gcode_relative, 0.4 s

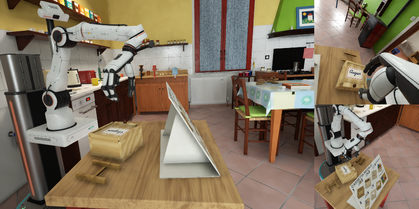R 570 -94 992, 2 4 -100, -44 -89 -4, 58, tips 21 27 176, 33 106 178, 9 106 178, -14 57 94, -30 55 85. Base. Camera 989 -777 1122, -34 91 -23, 94 34 -6

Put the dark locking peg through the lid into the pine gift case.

M2
